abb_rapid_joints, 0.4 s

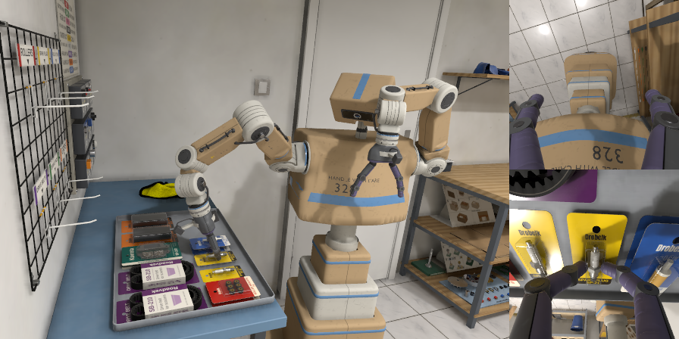R joints 132 23 115 101 60 41 -40, 257 -508 27, -7 33 -94, -98 -22 0, 16, tips 0 -16 145, 0 16 146. L joints 160 -16 -111 81 -49 68 -68, 281 -43 237, 0 0 -100, 0 -100 0, 126, tips 0 75 146, 0 -74 147. Torso joints 385. Base. Camera 1189 -555 566, -95 15 -28, 13 99 7
T_ROB_R: MoveAbsJ [131.7,23.2,115.3,100.6,59.9,41.1,-40.3], vmax, fine, tool0;
T_ROB_R: g_MoveTo 15.7;
T_ROB_R: Set_thumb [0.0,-16.1,145.0];
T_ROB_R: Set_index [0.0,16.2,145.7];
T_ROB_L: MoveAbsJ [159.8,-16.5,-111.0,80.8,-49.4,68.1,-68.3], vmax, fine, tool0;
T_ROB_L: g_MoveTo 126.1;
T_ROB_L: Set_thumb [0.0,74.6,146.0];
T_ROB_L: Set_index [0.0,-74.1,146.5];
Set_torso [384.8];
Set_base [0.0,0.0,0.0];

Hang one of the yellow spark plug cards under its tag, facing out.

T_ROB_R: MoveAbsJ [139.7,18.4,109.2,100.5,62.4,47.5,-37.5], vmax, fine, tool0;
T_ROB_R: g_MoveTo 1.9;
T_ROB_R: Set_thumb [0.0,-7.1,142.1];
T_ROB_R: Set_index [0.0,2.2,140.7];
T_ROB_L: MoveAbsJ [159.8,-16.4,-110.9,81.0,-49.4,68.0,-68.2], vmax, fine, tool0;
